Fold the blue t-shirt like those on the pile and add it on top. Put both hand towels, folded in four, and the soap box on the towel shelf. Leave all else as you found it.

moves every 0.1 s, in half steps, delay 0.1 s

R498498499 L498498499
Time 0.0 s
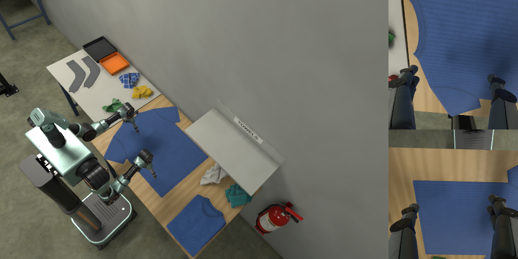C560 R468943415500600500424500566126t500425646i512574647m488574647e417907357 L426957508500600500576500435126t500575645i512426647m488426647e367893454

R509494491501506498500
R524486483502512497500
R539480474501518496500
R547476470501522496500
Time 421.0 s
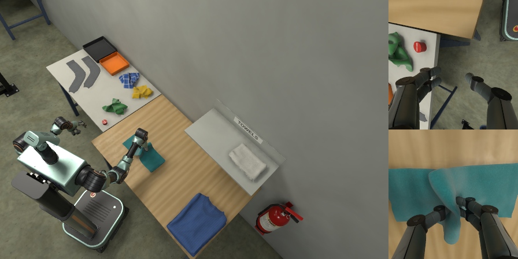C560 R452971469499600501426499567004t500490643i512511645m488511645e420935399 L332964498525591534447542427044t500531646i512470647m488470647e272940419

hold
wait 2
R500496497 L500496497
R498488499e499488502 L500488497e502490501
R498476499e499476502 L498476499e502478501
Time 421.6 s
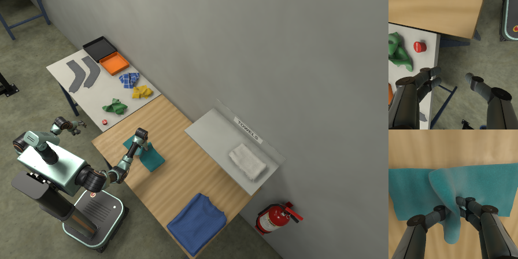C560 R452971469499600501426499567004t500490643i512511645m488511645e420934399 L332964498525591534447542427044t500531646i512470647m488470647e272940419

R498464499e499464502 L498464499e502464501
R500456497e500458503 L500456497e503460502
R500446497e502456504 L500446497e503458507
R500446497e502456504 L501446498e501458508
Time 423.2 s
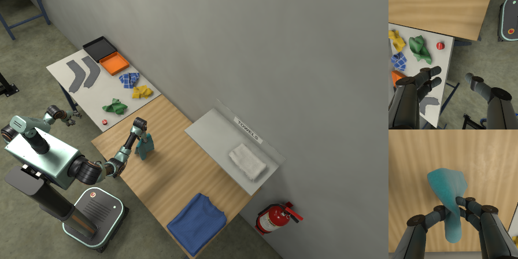C560 R452936469499600501426499567004t500490643i512511645m488511645e420901399 L332929498525591534447542427044t500531646i512470647m488470647e272907420

R500456497e500458503 L500458497e503460502
R500458497e500458503 L501458498e503460502
R500462497e500458500 L498464499e504460498
R500472497e498462499 L498472499e505462494
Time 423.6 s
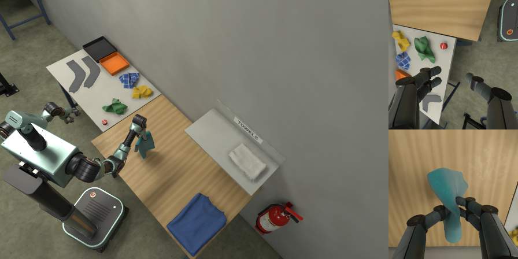C560 R452927469499600501426499567004t500490643i512511645m488511645e420892399 L332920498525591534447542427044t500531646i512470647m488470647e272898420

R500486497e500478500 L500484497e504478495
hold
R500498497
hold
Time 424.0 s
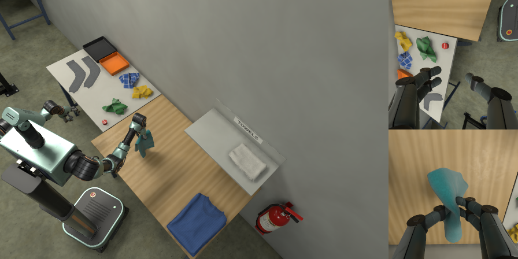C560 R452924469499600501426499567004t500490643i512511645m488511645e420887399 L332917498525591534447542426044t500531646i512470647m488470647e272893419

hold
hold
hold
hold
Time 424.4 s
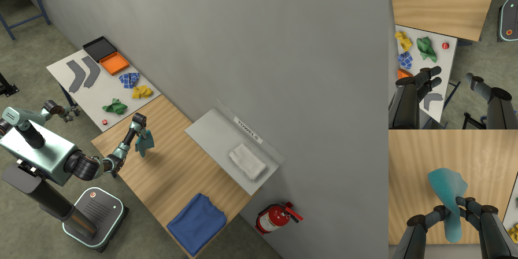C560 R452924469499600501426499567004t500490643i512511645m488511645e420887399 L332917498525591534447542427044t500531646i512470647m488470647e273893419

hold
hold
hold
hold
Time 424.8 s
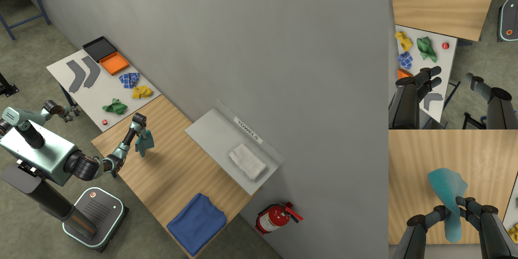C560 R452924469499600501426499567004t500490643i512511645m488511645e420887399 L332917498525591534447542427044t500531646i512470647m488470647e273893419

hold
hold
hold
hold
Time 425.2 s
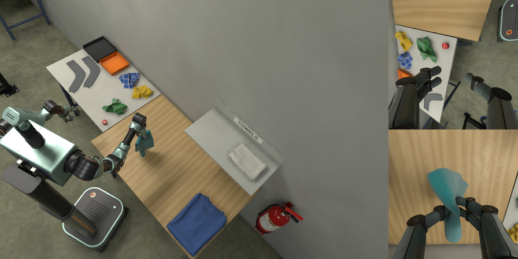C560 R452924469499600501426499567004t500490643i512511645m488511645e420887399 L332917498525591534447542427044t500531646i512470647m488470647e272893419

hold
hold
hold
hold
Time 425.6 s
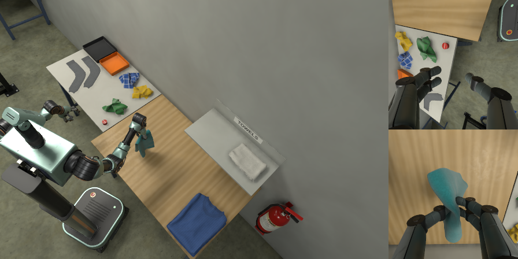C560 R452924469499600501426499567004t500490643i512511645m488511645e420887399 L332917498525591534447542427044t500531646i512470647m488470647e272893419

R488492513502498501500
R477488528503498502500
R470486538502496504500
R469484539504496505500
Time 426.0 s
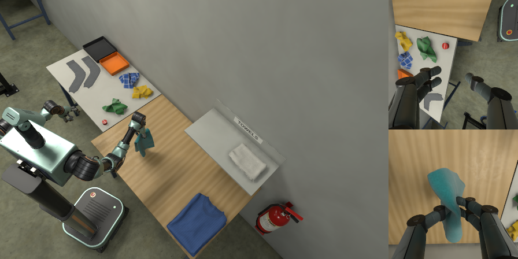C560 R449923473498600502425497566004t500490643i512511645m488511645e418886403 L332917498525591534447542427044t500531646i512470647m488470647e273893419

R468482541504494505500
R467480543505494506500
R464474546505494506500
R462472549505494506500t500527483
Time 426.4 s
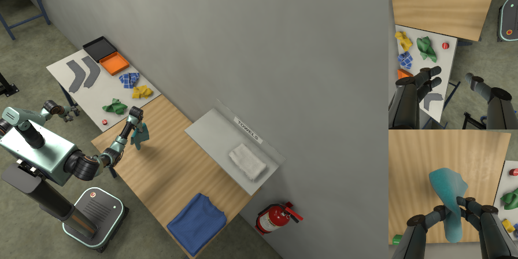C560 R443920481494600504423493563004t500490643i512511645m488511645e415883408 L332917498525591534447542427044t500531646i512470647m488470647e273893419

R460466552507494507500
R459464554507492507500
R459460554506492509500
R457456556506492509500
